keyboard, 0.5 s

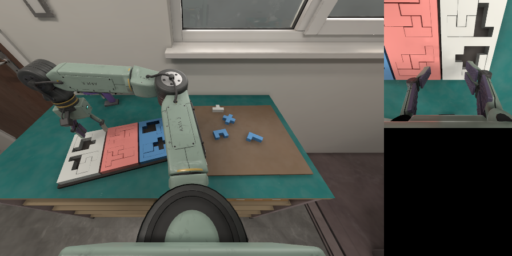R -422 429 345, -1 100 0, -96 -1 -27, 76. Base. Head 0 50. Camera 518, 0 77 64, 100 0 0

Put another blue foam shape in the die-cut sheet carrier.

> d135 r4 w6 e1
